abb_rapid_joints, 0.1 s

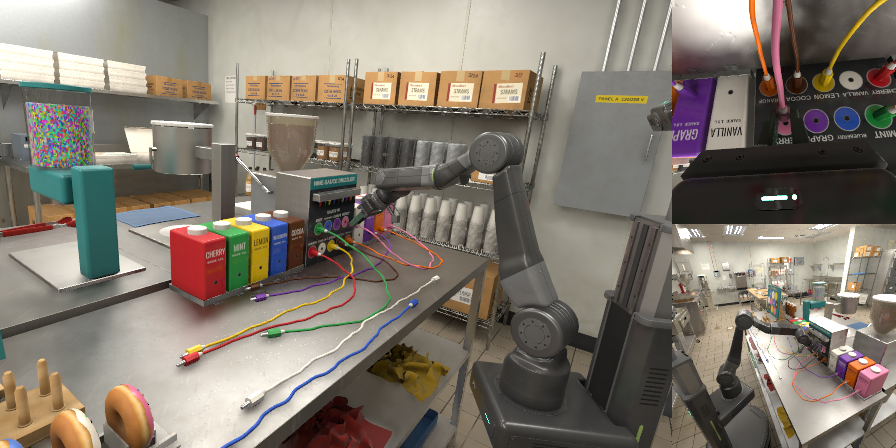R joints 42 33 69 13 37 -19, 541 -483 131, 59 -35 -73, 51 86 0, 16. Torso joints 340. Base. Camera 508 891 471, 7 -97 -25, -99 -9 7
MoveAbsJ [42.3,32.6,68.7,13.1,36.9,-19.2], vmax, fine, tool0;
g_MoveTo 16.3;
Set_torso [339.7];
Set_base [0.0,0.0,0.0];

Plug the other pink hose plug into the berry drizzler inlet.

MoveAbsJ [42.1,34.3,65.4,12.5,38.7,-18.6], vmax, fine, tool0;
g_MoveTo 0.0;
